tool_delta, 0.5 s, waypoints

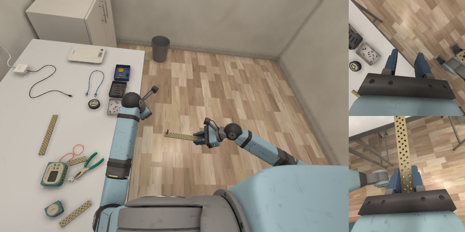R 216 746 390, -78 63 5, 7 0 100, 24. L -42 691 492, 25 87 42, 62 18 -76, 41. Camera 871, 12 82 56, 99 -14 0

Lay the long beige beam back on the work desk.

R500500500500500500476 L541589471464486554500
